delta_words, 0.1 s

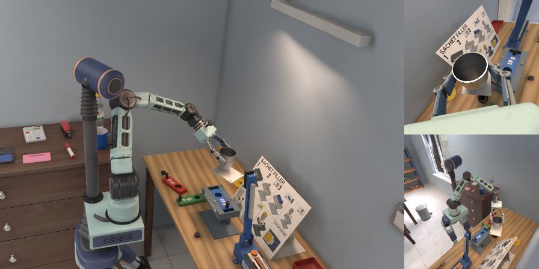R 212 1033 1689, 72 59 -36, -46 1 -89, 83. Base. Camera 2099, 4 48 88, 100 -9 0

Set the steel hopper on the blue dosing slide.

R left 14 down 1 near 51 tipnear 1 cw 12 close 14
